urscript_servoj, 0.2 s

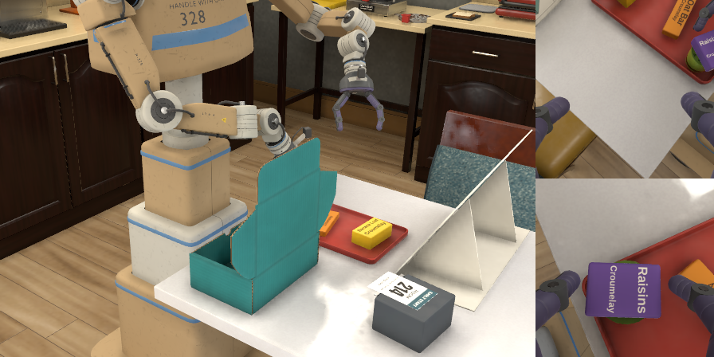R joints 25 -1 -61 72 -26 -43 120, 350 97 73, 28 52 -81, 88 -48 0, 73, tips 0 -45 146, 0 44 147. L joints 13 49 -16 110 -68 -22 148, 390 276 191, 39 -44 -81, -75 -67 0, 93, tips 0 55 146, 0 -54 147. Torso joints 627. Base. Camera 1182 -1262 816, -53 74 -42, 81 59 2
servoj([0.4425, -0.0112, -1.0703, 1.2489, -0.4554, -0.7527, 2.0874]) # right
rq_move(107) # right
set_thumb([0.000, -0.045, 0.146]) # right
set_index([0.000, 0.044, 0.147]) # right
servoj([0.2356, 0.8633, -0.2757, 1.9222, -1.1937, -0.3857, 2.5915]) # left
rq_move(68) # left
set_thumb([0.000, 0.055, 0.146]) # left
set_index([0.000, -0.054, 0.147]) # left
set_torso([0.627])
set_base([0.000, 0.000, 0.0000])

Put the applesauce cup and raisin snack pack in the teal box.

servoj([0.4337, -0.0102, -1.0876, 1.2067, -0.4183, -0.7104, 2.0594]) # right
set_index([0.000, 0.045, 0.147]) # right
rq_move(69) # left
set_thumb([0.000, 0.054, 0.146]) # left
set_index([0.000, -0.054, 0.146]) # left
set_base([0.000, 0.000, 0.0001])
